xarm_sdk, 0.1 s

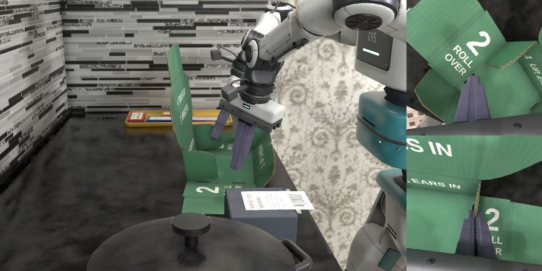R 478 -182 924, 38 -5 -92, -11 -99 0, 2. L 441 60 924, 16 -25 -95, 77 -57 28, 0. Base. Camera 539 1078 1291, -2 -96 -28, -100 2 0
right.set_servo_cartesian([477.7, -182.0, 924.4, 179.8, -22.7, -6.2])
right.set_gripper_position(12)
left.set_servo_cartesian([441.5, 59.8, 924.5, 163.6, 5.5, 51.7])
left.set_gripper_position(0)
base.move(0.0, 0.0, 0.0)

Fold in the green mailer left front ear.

right.set_servo_cartesian([477.9, -181.7, 908.6, 179.8, -20.1, -5.6])
right.set_gripper_position(0)
left.set_servo_cartesian([422.0, 114.0, 911.6, 167.7, 9.5, 68.2])
base.move(0.1, -0.1, 0.0)
